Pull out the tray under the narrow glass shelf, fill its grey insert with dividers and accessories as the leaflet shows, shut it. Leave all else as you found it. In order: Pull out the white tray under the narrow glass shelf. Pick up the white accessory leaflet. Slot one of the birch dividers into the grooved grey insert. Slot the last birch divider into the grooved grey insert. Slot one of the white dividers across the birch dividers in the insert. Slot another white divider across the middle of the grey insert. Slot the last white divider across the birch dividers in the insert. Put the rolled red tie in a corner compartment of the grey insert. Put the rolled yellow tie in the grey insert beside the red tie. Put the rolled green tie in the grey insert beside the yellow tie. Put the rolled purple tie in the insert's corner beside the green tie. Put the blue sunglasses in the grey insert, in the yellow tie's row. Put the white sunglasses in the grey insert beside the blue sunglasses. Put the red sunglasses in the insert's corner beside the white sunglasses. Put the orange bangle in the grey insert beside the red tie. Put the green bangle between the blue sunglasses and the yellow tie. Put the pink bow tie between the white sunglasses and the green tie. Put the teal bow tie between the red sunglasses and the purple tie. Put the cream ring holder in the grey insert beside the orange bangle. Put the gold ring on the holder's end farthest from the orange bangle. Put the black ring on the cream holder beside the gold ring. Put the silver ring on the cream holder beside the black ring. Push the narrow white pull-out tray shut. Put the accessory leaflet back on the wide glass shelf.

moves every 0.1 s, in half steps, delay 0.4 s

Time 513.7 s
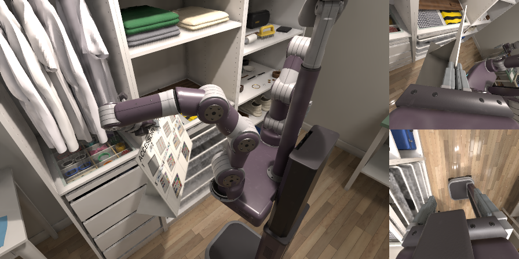C539 R636682508500600500575500434093e601579470 L464625420535563569591458492007e511585386

B499501487
hold
hold
hold
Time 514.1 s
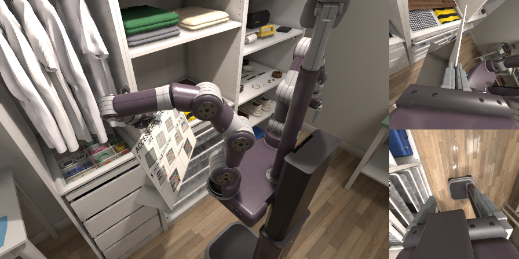C539 R644682499500600500568500427093e606579464 L465625428541563565589458484007e508585390

hold
hold
R500502500 L499500498
R500512500e500514500 L500512500e500514500
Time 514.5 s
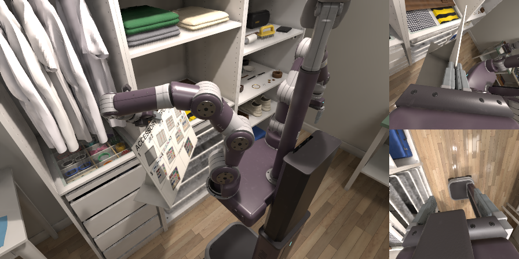C539 R646682498501600500567500426093e608579463 L465625429542564565589458483007e508585391

R500528500e499530498 L500528500e500530500
R500544500e500542500 L500542500e500542500
R500552500e506546505 L500550500e500544500
R499548498e503544503 L500546500e500544500
R500542500e500542500 L499542498e500542500
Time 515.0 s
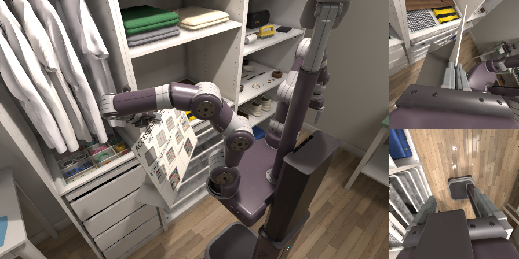C539 R646684498501600500567500426093e608580463 L465627429542564565589458483007e508586391

R500540500e500542500 L499540498e500542500
R500538500e498540499 L500536500e500542500
R500526500e494536494 L500524500e500538500
hold
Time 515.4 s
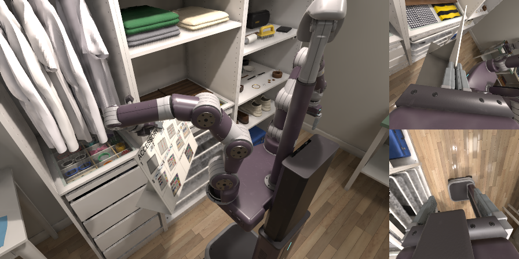C539 R646695498500600500567500426093e608592464 L465638429542563565589458483007e508597391

hold
hold
hold
hold
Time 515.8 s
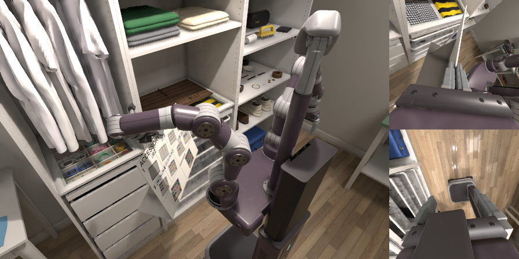C539 R646702498501600500567500426093e607599463 L465645429542564564589458483007e508604391

E503500
E520498
E550495
E584491
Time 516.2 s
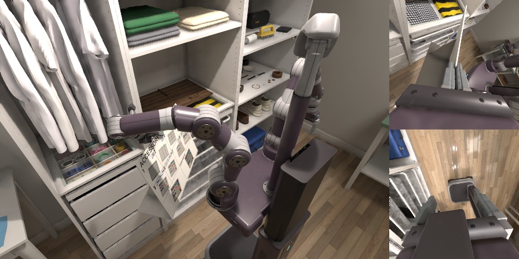C539 R646702498501600500567500426093e608598463 L465645429542564565589458483007e508604391

E615488
E635485
E644484
E639485
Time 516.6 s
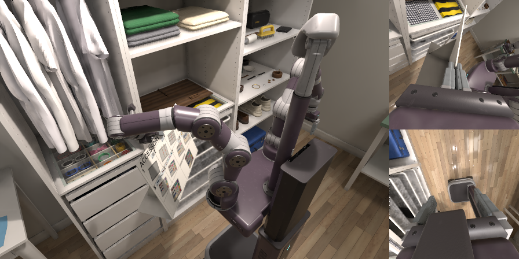C539 R646702498501600500567500426093e608598463 L465645429542564565589458483007e508604391

E623487
E594490
E558494
hold
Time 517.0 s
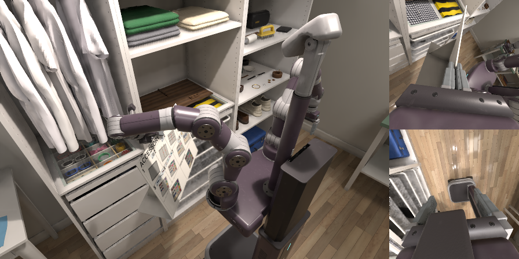C539 R646702498501600500567500426093e608598463 L465645429542564565589458483007e508604391

hold
hold
hold
hold
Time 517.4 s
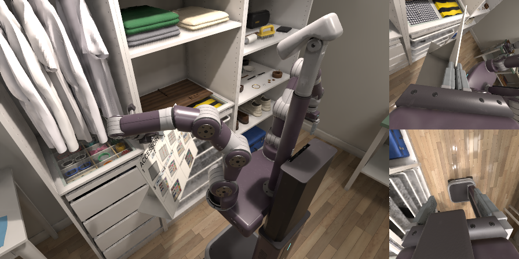C539 R646702498501600500567500426093e608598463 L465645429542564565589458483007e508604391

hold
L514500526501506499500
Re500502500 L526502556501510499500e508486511
Re500504500 L533502571500512497500e508478514
Re500504500 L534502573500514497500e504480516
L540502584501516499500
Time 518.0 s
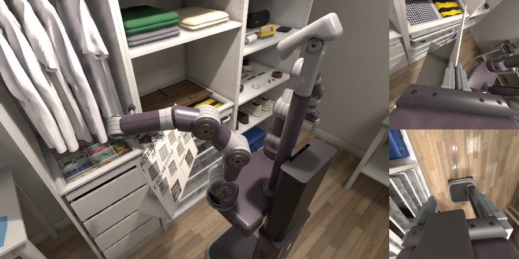C539 R646702498501600500567500426093e608598463 L465645429542564565589458483007e508604391

L545504595503518497500
L549502603503520497500
L551502604503522497500
L551502604503522497500
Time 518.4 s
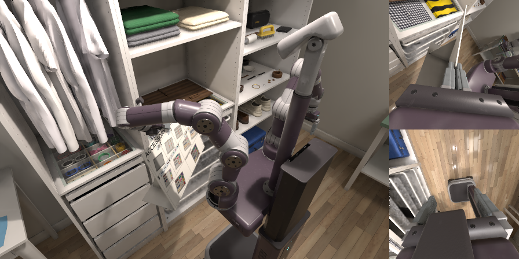C539 R646702498500600500567500426093e608599463 L472646442549563560587457475007e509601394

L549502603503520497500
L551500601503520497500
L552500600503522497500
L554500601503524494500
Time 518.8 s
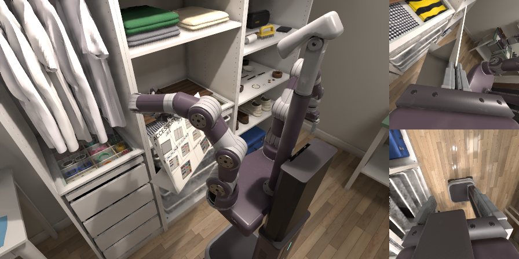C539 R646702498501600500567500426093e607599463 L482647463558563552582456462007e507601400

L554500601503524494500
L551500596504522496500
L550500588504520496500
L545498576501518496500
